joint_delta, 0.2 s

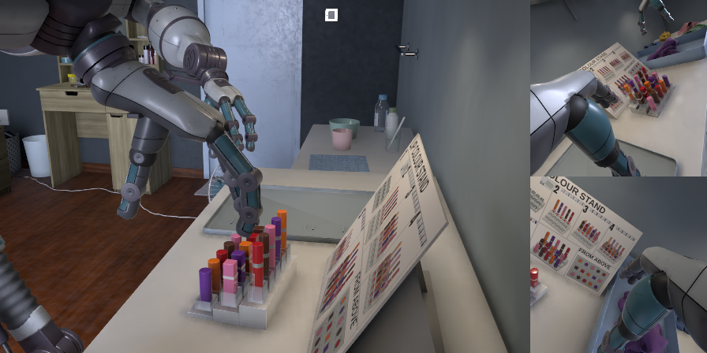R joints 106 76 -85 136 -127 72 -114, 581 -280 253, 0 0 -100, 100 0 0, 119, tips 21 -14 152, 30 130 154, 6 130 155. L joints 86 97 -88 139 84 -15 -8, 461 263 187, 17 -30 -94, -68 65 -33, 119, tips 21 14 152, 29 -128 154, 6 -130 154. Torso joints 475. Base. Camera 793 -796 462, -22 93 -30, 97 23 0

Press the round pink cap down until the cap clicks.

done
